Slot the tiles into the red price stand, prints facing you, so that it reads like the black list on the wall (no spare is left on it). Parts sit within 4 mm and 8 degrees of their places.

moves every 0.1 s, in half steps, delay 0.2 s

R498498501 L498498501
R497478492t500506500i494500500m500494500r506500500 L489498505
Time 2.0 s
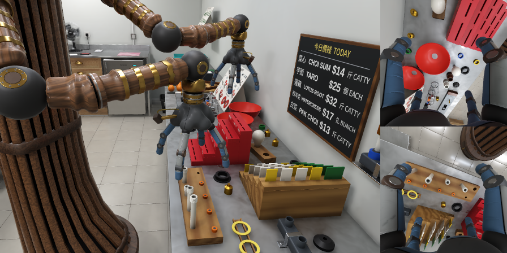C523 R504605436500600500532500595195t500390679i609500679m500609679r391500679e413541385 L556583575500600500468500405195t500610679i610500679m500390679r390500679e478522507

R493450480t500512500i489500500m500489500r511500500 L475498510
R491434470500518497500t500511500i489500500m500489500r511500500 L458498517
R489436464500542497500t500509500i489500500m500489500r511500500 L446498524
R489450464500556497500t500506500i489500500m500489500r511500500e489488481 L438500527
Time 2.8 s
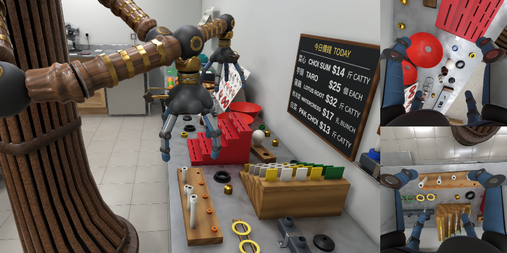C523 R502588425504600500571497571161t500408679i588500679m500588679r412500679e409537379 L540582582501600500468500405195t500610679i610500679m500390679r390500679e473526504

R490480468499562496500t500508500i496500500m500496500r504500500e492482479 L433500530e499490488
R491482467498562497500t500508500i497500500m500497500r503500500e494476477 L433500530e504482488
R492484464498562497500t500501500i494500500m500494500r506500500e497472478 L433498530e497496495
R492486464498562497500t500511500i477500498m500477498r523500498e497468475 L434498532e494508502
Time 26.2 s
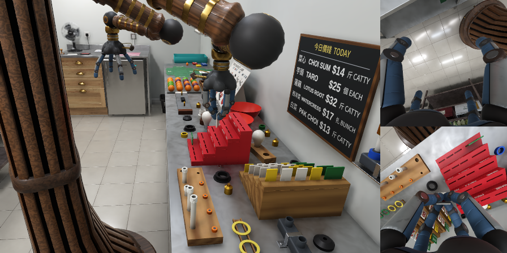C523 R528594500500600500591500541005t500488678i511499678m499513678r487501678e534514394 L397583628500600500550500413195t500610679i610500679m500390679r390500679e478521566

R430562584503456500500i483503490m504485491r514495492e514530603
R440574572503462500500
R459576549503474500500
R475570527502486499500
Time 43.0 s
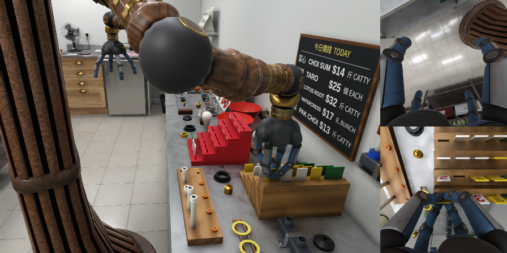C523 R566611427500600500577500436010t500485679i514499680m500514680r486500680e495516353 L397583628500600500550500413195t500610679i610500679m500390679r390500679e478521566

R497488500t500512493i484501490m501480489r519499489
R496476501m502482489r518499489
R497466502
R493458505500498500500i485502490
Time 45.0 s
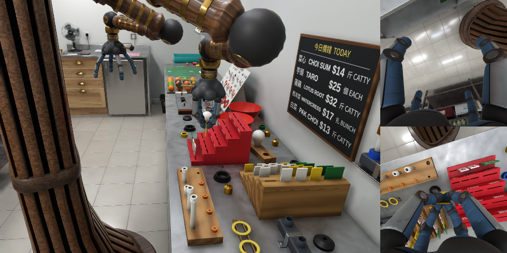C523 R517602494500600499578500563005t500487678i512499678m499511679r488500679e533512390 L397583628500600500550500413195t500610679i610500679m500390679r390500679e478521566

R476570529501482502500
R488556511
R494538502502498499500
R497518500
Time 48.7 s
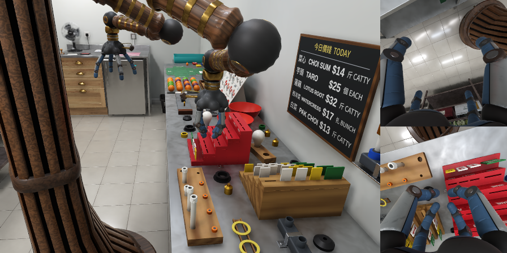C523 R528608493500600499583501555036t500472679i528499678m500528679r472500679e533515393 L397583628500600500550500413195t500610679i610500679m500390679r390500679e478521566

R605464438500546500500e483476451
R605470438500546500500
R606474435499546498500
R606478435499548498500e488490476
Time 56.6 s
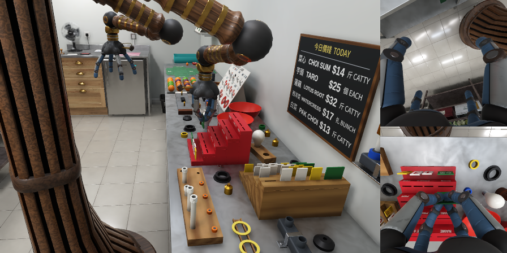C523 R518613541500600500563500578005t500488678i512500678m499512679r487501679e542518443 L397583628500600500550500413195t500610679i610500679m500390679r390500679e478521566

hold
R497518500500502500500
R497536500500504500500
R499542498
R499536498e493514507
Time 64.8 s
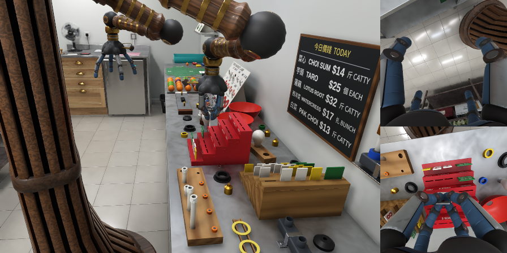C523 R522606524501600499568500573006t500488678i511499679m499513678r487501678e544514425 L397583628500600500550500413195t500610679i610500679m500390679r390500679e478521566

R493530505
R497516500502500499500
R499504498
hold
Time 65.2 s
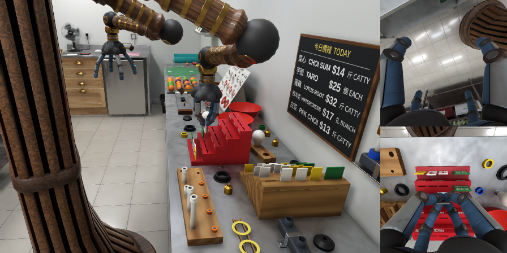C523 R520613527500600499564500577006t500488678i511499679m499513678r487501678e542518429 L397583628500600500550500413195t500610679i610500679m500390679r390500679e478521566

hold
R499516498502498503500
R500534497505498507500
R500540497t500511493i483503489m505485491r515496491
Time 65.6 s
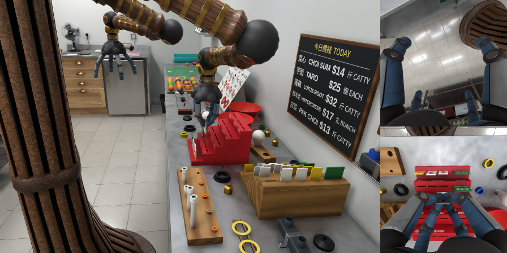C523 R520614527500600500563500577006t500488678i511499679m499513678r487501678e542518429 L397583628500600500550500413195t500610679i610500679m500390679r390500679e478521566

R499538498
R497530500e495510511
R498522501
R498518501
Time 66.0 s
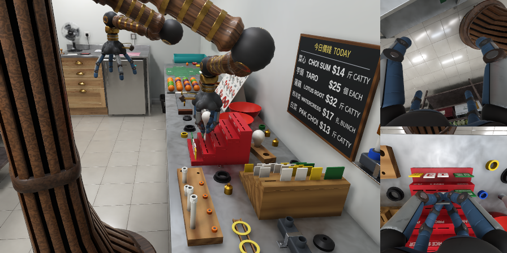C523 R520623527497600502563500578006t500488678i511499678m499513678r487501678e540522428 L397583628500600500550500413195t500610679i610500679m500390679r390500679e478521566

R497516500
R497516500
R497516500
R499510498
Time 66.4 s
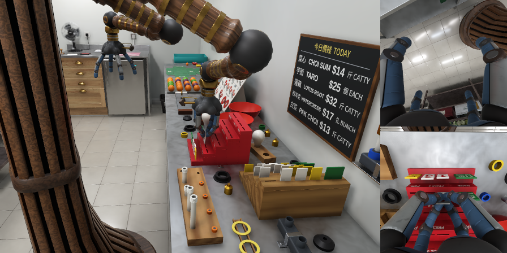C523 R520627527497600502563500578006t500488678i511499678m499513678r487501678e539524429 L397583628500600500550500413195t500610679i610500679m500390679r390500679e478521566

hold
hold
hold
R497500500t500506497i491502495m503492496r508497496
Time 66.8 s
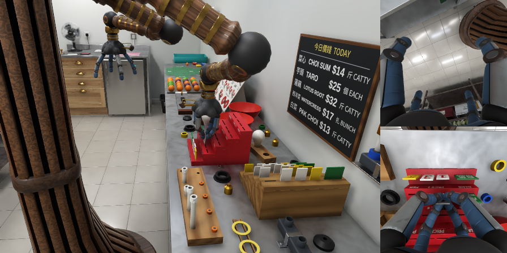C523 R520629527497600502563500578006t500488678i511499678m499513678r487501678e538525429 L397583628500600500550500413195t500610679i610500679m500390679r390500679e478521566

R497502500t500499500i499500500m500499500r501500500
Ri501500500m500501500r499500500
R499498498t500499500i501500500m500502500r498500500
Rt500498499i502501499m501502499r498500499
R499496498t500497499i503501499m501503499r497499499
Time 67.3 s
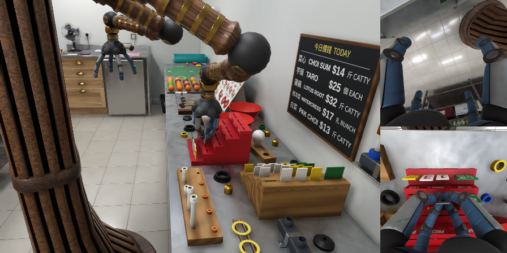C523 R520629527498600502563500578008t500486678i512498679m499514679r486501679e538525429 L397583628500600500550500413195t500610679i610500679m500390679r390500679e478521566

R497484500t500490500i512501500m501509500r491499500
R499468498t500487501i517501500m501514501r487499501
R502448496500504500500t500490501i512501501m501511501e514474492
R509432489500508500500m500506501r494499501
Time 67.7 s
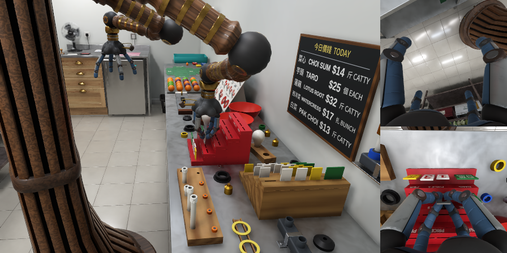C523 R520628527498600502563500578016t500482678i516499678m499518678r483501678e538524428 L397583628500600500550500413195t500610679i610500679m500390679r390500679e478521566

R535428466500524500500
R559432441498542501500
R576446424498554501500e491478418
R586460417499560498500e486482417
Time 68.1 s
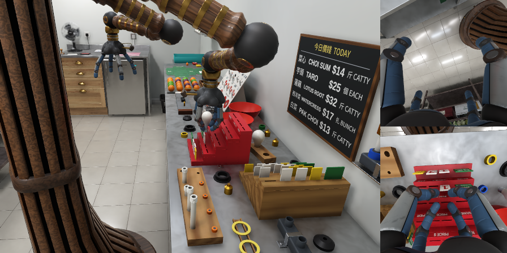C523 R524615524498600502570500572036t500472679i528500679m500528679r472500679e541519422 L397583628500600500550500413195t500610679i610500679m500390679r390500679e478521566

R589474415499562498500e478490420
R589482415497562500500e474496428
R589488415497562500500e472500436
R588494416497564500500e472504446
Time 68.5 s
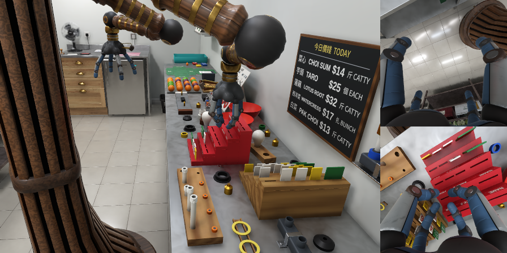C523 R545605504499600502595500530037t500472679i528500679m500528679r472500679e536515399 L397582628500600500550500413195t500610679i610500679m500390679r390500679e478521566

R588500416497564500500e473506455
R590506417499562498500e475510464
R588516416499560498500e477514475
R584524421497558500500e481514484
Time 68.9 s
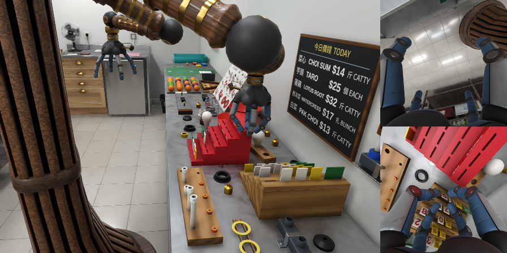C523 R562604488499600501599501487037t500472679i528500679m500528679r472500679e531515389 L397583628500600500550500413195t500610679i610500679m500390679r390500679e478521566

R572536432497552500500e486520498
R556544448499540498500e489524505
R531544468498524497500e493522510
R512536486498510497500e496516512
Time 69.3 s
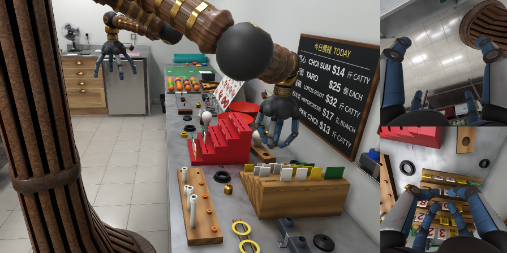C523 R581610470499600500584501446037t500472679i528500679m500528679r472500679e526519384 L397582628500600500550500413195t500610679i610500679m500390679r390500679e478521566

R500520497
R498504501500500497500
hold
hold
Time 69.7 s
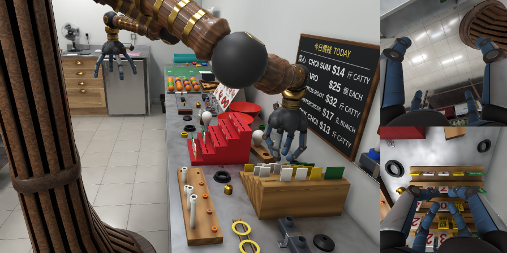C523 R586618466499600500577500436037t500472679i528500679m500528679r472500679e524522386 L397583628500600500550500413195t500610679i610500679m500390679r390500679e478521566

hold
hold
hold
R495496503
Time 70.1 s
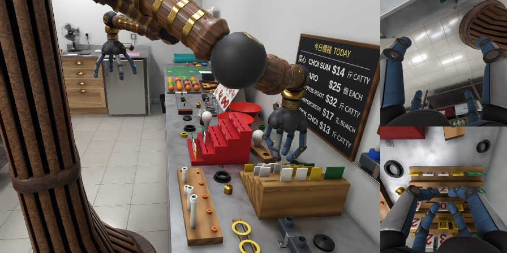C523 R586618466500600500577500436037t500472679i528500679m500528679r472500679e524522385 L397583628500600500550500413195t500610679i610500679m500390679r390500679e478521566

hold
hold
hold
R497516500t500503500i496500500m500496500r504500500
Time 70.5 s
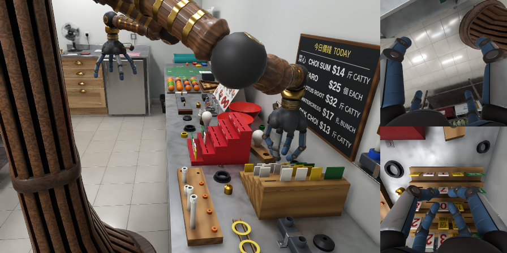C523 R586618466500600500577500436037t500472679i528500679m500528679r472500679e524522385 L397583628500600500550500413195t500610679i610500679m500390679r390500679e478521566

R497532500t500505500i495500500m500494500r505500500
R496544501i494500500r506500500
R497544502t500505500i494500499m500494499r506500499e502518520
R497536502t500505500i494500499m500494499r506500499e504512519
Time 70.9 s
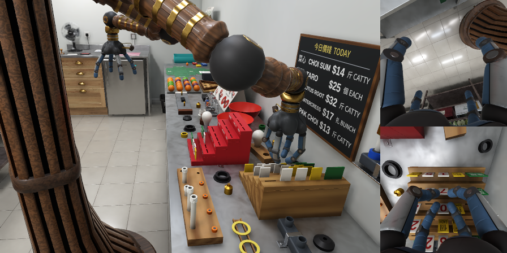C523 R586622466500600500577500436032t500474679i526500679m500526679r475500679e523524386 L397583628500600500550500413195t500610679i610500679m500390679r390500679e478521566

R496526501t500505500i495500500m500494500r506500500
R496514501t500505500i496500500m500495500
R497504500t500505500i495500500m500495500r505500500
Rt500505500i495500500m500494500r506500500
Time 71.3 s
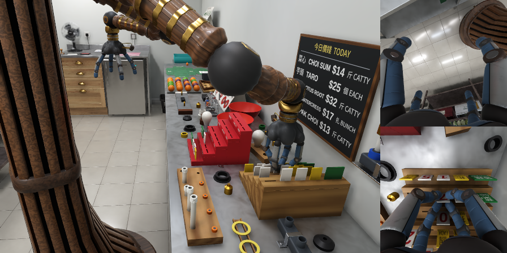C523 R586631466500600500577500436017t500481679i519500679m500518679r482500679e522528389 L397583628500600500550500413195t500610679i610500679m500390679r390500679e478521566

Rt500505500i495500500m500495500r506500500
Rt500501499i499500499m500498499r502500499
Rt500505497i492500495m501492495r508500495
R497496500t500509494i486500491m501486491r514499490
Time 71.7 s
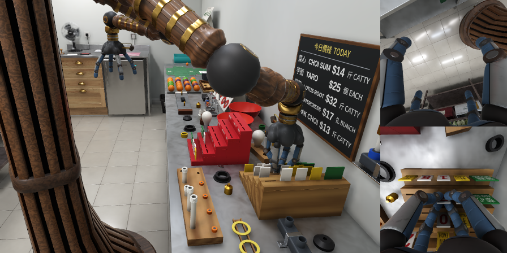C523 R586631466500600500577500436009t500485680i515500680m499514680r486500680e522528389 L397583628500600500550500413195t500610679i610500679m500390679r390500679e478521566

R496490501t500512493i483501490m501483489r518499489
R497476502
R497462502
R495440503i486502492r516498490e513474491
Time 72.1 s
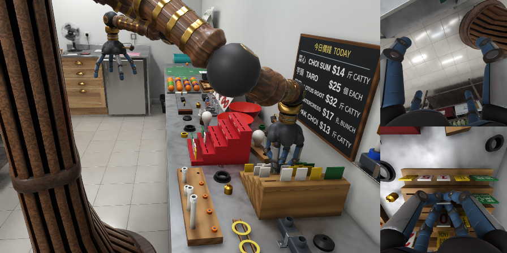C523 R586630466500600500577500436006t500487678i513499677m500512678r488501678e522528389 L397583628500600500550500413195t500610679i610500679m500390679r390500679e478521566

R490418507500496500500e517464486
R472398520498482501500e520456483
R452394536498468501500e524452488
R429410555500452503500e524456500
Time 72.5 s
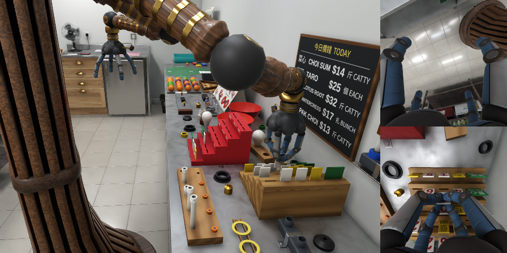C523 R585618467501600500578500437006t500487678i512499677m499512678r488501678e524522385 L397583628500600500550500413195t500610679i610500679m500390679r390500679e478521566

R411432568500440503500e526466513
R401456575500434503500i486503492r516497490e530474525
R397474580500430503500e534480537
R394488582501428502500e535486549
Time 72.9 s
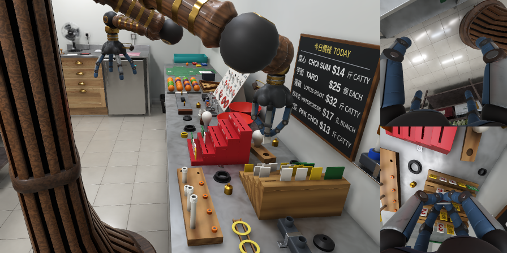C523 R569597479500600500596500473006t500487678i512499677m499512678r488501678e530512385 L397583628500600500550500413195t500610679i610500679m500390679r390500679e478521566

R392502583501428502500e535494561
R394512582500428500500e535500571
R394522579500430500500e534504579
R398534574500434503500i486504492m501485491r516496490e527512584
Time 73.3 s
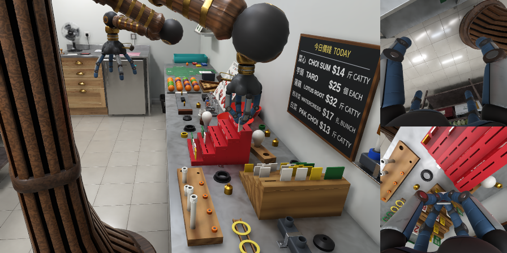C523 R549596495500600500598500520006t500487678i512499677m499512678r488501678e535510393 L397583628500600500550500413195t500610679i610500679m500390679r390500679e478521566

R409544569500438503500e521518585
R428548554501452502500e512520570
R449550536503468500500
R471542518501482502500
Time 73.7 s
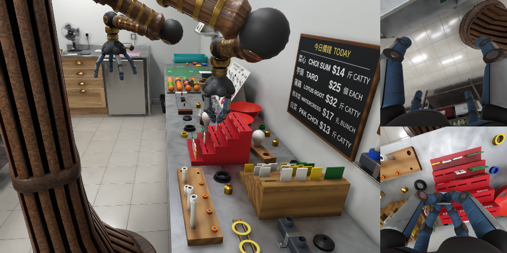C523 R526605513500600499572501569006t500487678i512499677m499512678r488500678e542513414 L397583628500600500550500413195t500610679i610500679m500390679r390500679e478521566

R487532506500492500500
R496518501
Ri487505492r516495490
hold
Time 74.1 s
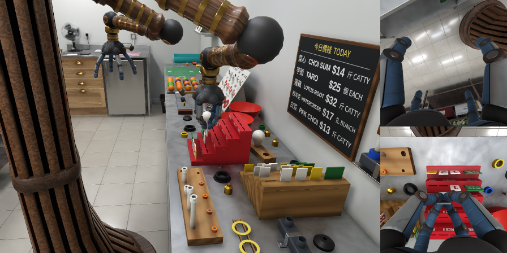C523 R521613516500600499563501578006t500487678i512499677m499512678r488500678e541517418 L397583628500600500550500413195t500610679i610500679m500390679r390500679e478521566

hold
R499514498501500502500
R498532497504500502500
R498540497
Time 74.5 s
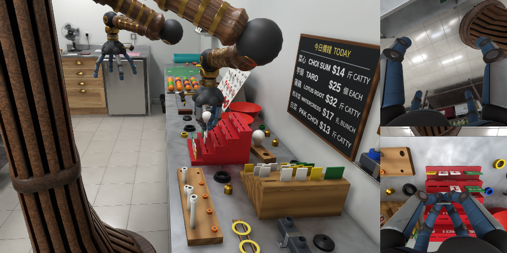C523 R521614517500600500563500577006t500487678i512499677m499512678r488500678e541517418 L397583628500600500550500413195t500610679i610500679m500390679r390500679e478521566

R498538497500500500500
R497530500e498510511
R498522501
R500516500
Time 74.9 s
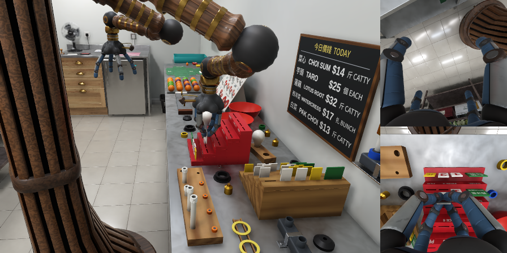C523 R521622516499600501563500577006t500487678i512499677m499512678r488500678e539521418 L397583628500600500550500413195t500610679i610500679m500390679r390500679e478521566

R497516500
R497518500
R497516500i487506493r516494490
R497510500
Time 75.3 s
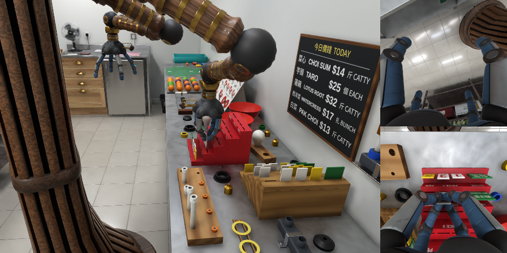C523 R521626516499600500563500578006t500487678i512499677m499512678r488500678e538522419 L397583628500600500550500413195t500610679i610500679m500390679r390500679e478521566

hold
hold
hold
hold
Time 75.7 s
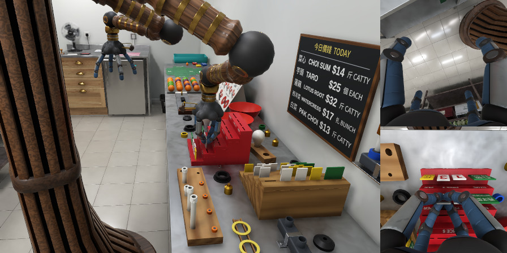C523 R521629516499600501563500578006t500487678i512499678m499512678r488500678e537524419 L397583628500600500550500413195t500610679i610500679m500390679r390500679e478522566

hold
R499498498
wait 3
R497500500t500506497i494503496m501492496r509496495
R497502500t500501500i499500500m500499500r501500500
Rt500499500i501500500m500501500r499500500
R499498498t500498500i502500500m500501500r499500500
Rt500498499i502501499m500502499r498499499
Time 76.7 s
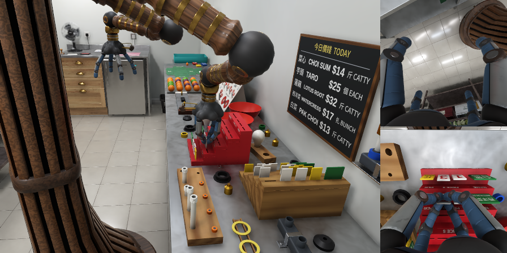C523 R521629516499600501563500578007t500486678i513499678m499513678r487500679e537524419 L397583628500600500550500413195t500610679i610500679m500390679r390500679e478522566

R497494500t500497499i503501499m501503499r498499499
R497484500t500491500i510501501m501511500r490499500
R499470498t500487500i513501501m501513500r486499500
R503448498500504500500t500491501m501511501r489500501e513474494
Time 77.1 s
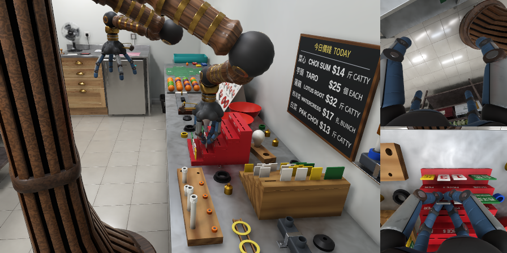C523 R521629516499600501563500578012t500484678i515499677m499515678r485501678e537524419 L397583628500600500550500413195t500610679i610500679m500390679r390500679e478522566

R511428492500508500500e515464487
R537422479500524500500i502500501e509466467
R566428466500542500500e500472451
R591442455500554500500e492480444
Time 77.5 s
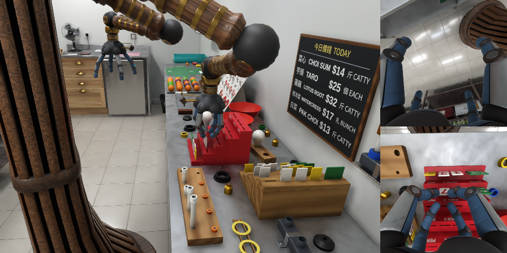C523 R523616515499600501567500574035t500472679i527500678m500527678r473500679e540517413 L397583628500600500550500413195t500610679i610500679m500390679r390500679e478521566

R602458447500562500500e488486445
R608474446500564500500
R608484446497566500500
R608494446497566500500e485508476
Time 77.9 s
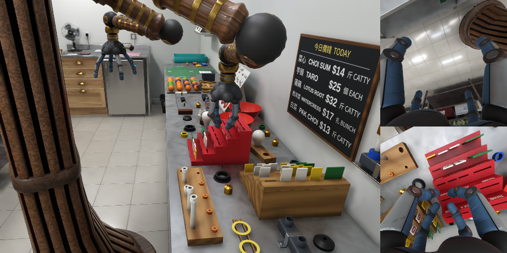C523 R544605505499600501592500540036t500472679i528500679m500528678r472500679e537513400 L397583628500600500550500413195t500610679i610500679m500390679r390500679e478521566

R608502446499566498500e487508482
R607512447499566498500e489512491
R605520448499564498500e493514500
R602532450500562497500e495520511
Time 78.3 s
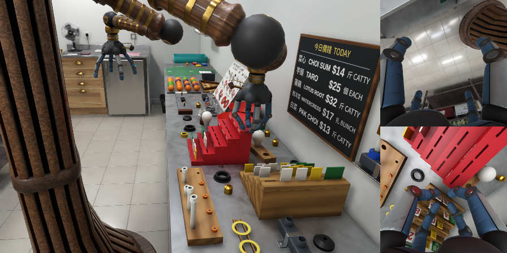C523 R565604494499600501600501496036t500472679i528500679m500528678r472500679e534515396 L397583628500600500550500413195t500610679i610500679m500390679r390500679e478521566

R595544455499558496500e498524521
R575558464498548497500e497528531
R555564474498534497500e498528536
R530556486500518497500e498526528
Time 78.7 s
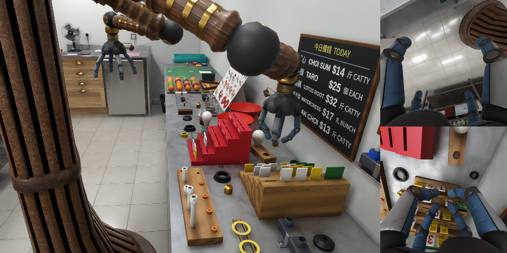C523 R591613482499600501585501447036t500472679i528500679m500528678r472500679e533520399 L397583628500600500550500413195t500610679i610500679m500390679r390500679e478521566

R509542496500508497500e498520521
R498522501
R496506501
hold
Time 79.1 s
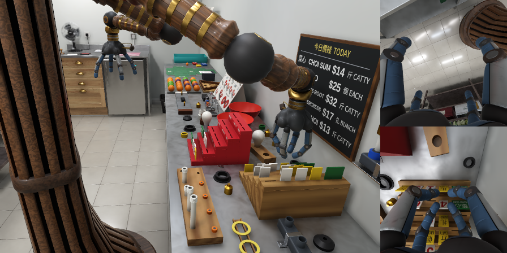C523 R597624479499600500576501436036t500472679i528500679m500528679r472500679e532524402 L397583628500600500550500413195t500610679i610500679m500390679r390500679e478521566

hold
hold
hold
R497496502
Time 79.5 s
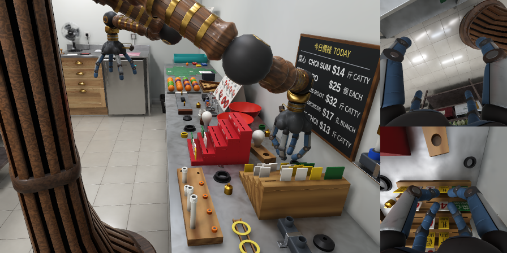C523 R597625479500600500577500436036t500472679i528500679m500528679r472500679e532525402 L397583628500600500550500413195t500610679i610500679m500390679r390500679e478521566

R497496502
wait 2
R497514502t500505500i495500500m500496500r505500500
R498532504
R498542504499498498500t500505500i494500500m500495500r505500500
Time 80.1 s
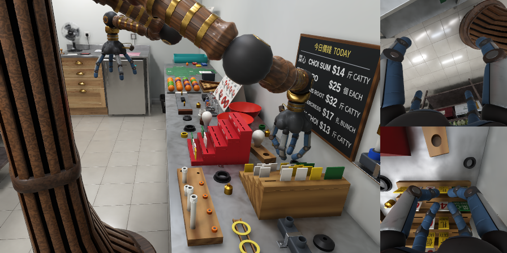C523 R597624479500600500577500436036t500472679i528500679m500528679r472500679e532524402 L397583628500600500550500413195t500610679i610500679m500390679r390500679e478521566

R497544502t500505500i494500500m500495500r505500500
R495536503t500505500i494500500m500495500r505500500
R497524502t500505500i494500500m500495500r506500500e503506518
R497514500t500505500i494500500m500495500r506500500
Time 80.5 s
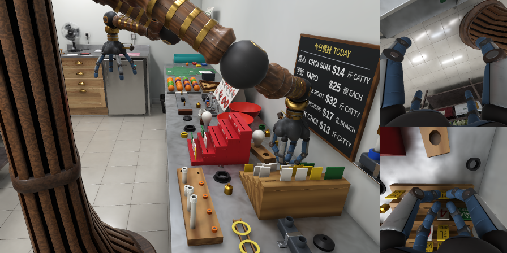C523 R597634480500600500577500437023t500479679i521500679m500522679r478500679e530529407 L397583628500600500550500413195t500610679i610500679m500390679r390500679e478521566

R497504500t500505500i494500500m500495500r506500500
Rt500505500i494500499m500495500r506500499
Rt500505500i493500499m500495500r504500499
Rt500502498i495500497m500497498r505500497
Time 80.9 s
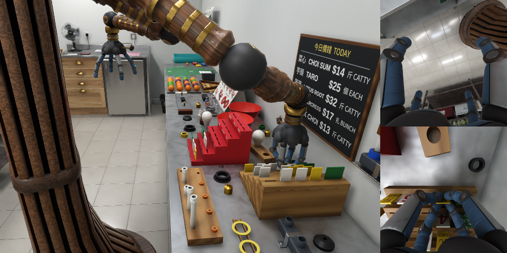C523 R597637480500600500577500437013t500485679i515500680m500517679r484500680e530529408 L397583628500600500550500413195t500610679i610500679m500390679r390500679e478521566

Rt500506496i489500494m500490494r511499494
R498494501t500511492i483501489m501484489r518499489
R496488501t500512493i482501489m501483490r518499489
R496478501
